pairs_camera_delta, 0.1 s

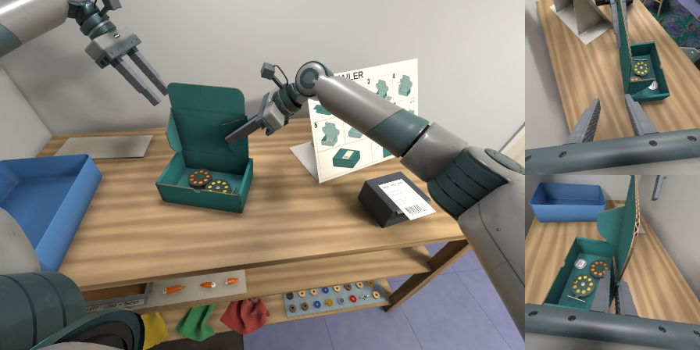R -83 -103 648, -76 38 53, 15 -69 71, 10. L -280 -218 648, 53 66 54, -15 69 -70, 50. Base. Head 24 44. Camera 531, 1 -71 -70

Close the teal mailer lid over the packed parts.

R: position x=+0 y=+0 z=+0 grip=-10 | L: position x=+54 y=-33 z=-30 rotation rx=+0.9 ry=-5.3 rz=+5.3 | base forward=+0 left=+0 turn_left=+0.0 | head pan=+0.2 tilt=-0.1
